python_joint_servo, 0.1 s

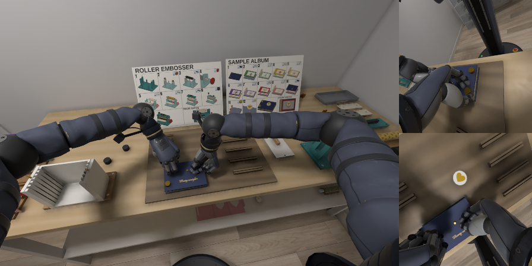R joints 78 36 -94 108 83 -76 143, 445 -48 48, -23 68 -70, 22 -66 -72, 0, tips 16 43 124, 24 52 125, 5 46 122, -10 41 60, -21 40 55. L joints 82 23 -98 77 122 -80 -97, 473 52 47, 1 1 -100, 82 57 1, 23, tips 15 -28 125, 24 -65 126, 6 -66 125, -10 -41 64, -22 -39 59. Torso joints 661. Base. Head -10 46. Camera 129 -14 574, 69 -12 -72, -17 -98 0
right.servo_j([1.363, 0.628, -1.637, 1.877, 1.446, -1.322, 2.493])
right.gripper.move(0.000)
right.move_thumb(0.016, 0.043, 0.124)
right.move_index(0.024, 0.052, 0.125)
right.move_middle(0.005, 0.046, 0.122)
right.move_ring(-0.010, 0.041, 0.060)
right.move_little(-0.021, 0.040, 0.055)
left.servo_j([1.425, 0.399, -1.711, 1.343, 2.131, -1.394, -1.699])
left.gripper.move(0.023)
left.move_thumb(0.015, -0.028, 0.125)
left.move_index(0.024, -0.065, 0.126)
left.move_middle(0.006, -0.066, 0.125)
left.move_ring(-0.010, -0.041, 0.064)
left.move_little(-0.022, -0.039, 0.059)
torso.move(0.661)
base.move(0.000, 0.000, 0.000)
head.move(-0.175, 0.799)

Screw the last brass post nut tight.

right.servo_j([1.360, 0.629, -1.637, 1.875, 1.447, -1.320, 2.489])
right.move_thumb(0.016, 0.046, 0.122)
right.move_index(0.023, 0.050, 0.124)
right.move_middle(0.006, 0.051, 0.125)
right.move_little(-0.021, 0.040, 0.054)
left.servo_j([1.440, 0.559, -1.738, 1.550, 2.091, -1.053, -1.261])
left.move_ring(-0.010, -0.040, 0.065)
left.move_little(-0.021, -0.039, 0.059)
torso.move(0.659)
